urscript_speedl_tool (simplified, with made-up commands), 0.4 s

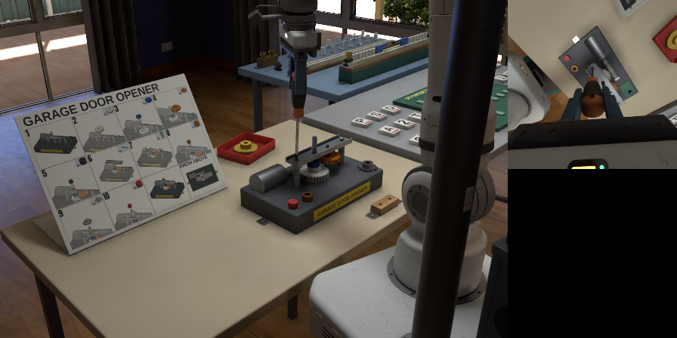R 81 354 1120, -1 100 0, -20 0 98, 31. Base. Camera 645, -1 44 90, 100 3 0

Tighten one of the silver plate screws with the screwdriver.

speedl(in_tool([0.000, -0.001, -0.017, -0.01, 0.00, 0.24]), a=5)
rq_move(205)
set_base([0.000, 0.000, 0.000])
